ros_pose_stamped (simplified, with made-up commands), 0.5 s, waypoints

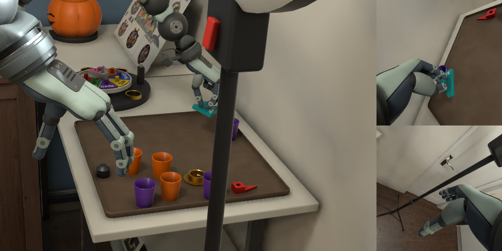R 425 -366 357, 0 0 -100, 100 0 0, 81, tips 13 -10 103, 18 89 104, 3 90 105, -11 90 102. L 532 394 98, -4 1 -100, -100 3 4, 3, tips 13 -31 103, 21 -48 105, 5 -47 104, -8 -36 47. Base. Camera 583 -974 707, -6 90 -44, 99 9 6
right_pose: {position: {x: 0.4253, y: -0.3659, z: 0.3569}, orientation: {x: -0.707, y: -0.707, z: 0.001, w: 0.001}}
right_gripper: {position: 0.0806}
right_thumb: {thumb_x: 0.0125, thumb_y: -0.0103, thumb_z: 0.1033}
right_index: {index_x: 0.0178, index_y: 0.0890, index_z: 0.1043}
right_middle: {middle_x: 0.0033, middle_y: 0.0896, middle_z: 0.1053}
right_ring: {ring_x: -0.0105, ring_y: 0.0899, ring_z: 0.1022}
left_pose: {position: {x: 0.5323, y: 0.3938, z: 0.0985}, orientation: {x: 0.698, y: -0.716, z: -0.016, w: 0.011}}
left_gripper: {position: 0.0033}
left_thumb: {thumb_x: 0.0128, thumb_y: -0.0313, thumb_z: 0.1034}
left_index: {index_x: 0.0207, index_y: -0.0475, index_z: 0.1051}
left_middle: {middle_x: 0.0050, middle_y: -0.0469, middle_z: 0.1040}
left_ring: {ring_x: -0.0081, ring_y: -0.0358, ring_z: 0.0472}
base: {forward: 0.0000, left: 0.0000, turn_left: 0.000}

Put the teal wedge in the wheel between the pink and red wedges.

right_pose: {position: {x: 0.4253, y: -0.3659, z: 0.3569}, orientation: {x: -0.707, y: -0.707, z: 0.000, w: 0.001}}
left_pose: {position: {x: 0.4460, y: 0.4559, z: 0.1085}, orientation: {x: 0.909, y: -0.415, z: -0.042, w: 0.005}}
left_gripper: {position: 0.0000}
left_thumb: {thumb_x: 0.0147, thumb_y: -0.0425, thumb_z: 0.0990}
left_index: {index_x: 0.0183, index_y: -0.0392, index_z: 0.1022}
left_middle: {middle_x: 0.0048, middle_y: -0.0418, middle_z: 0.1014}
left_ring: {ring_x: -0.0081, ring_y: -0.0349, ring_z: 0.0480}
base: {forward: -0.0001, left: 0.0002, turn_left: 0.000}
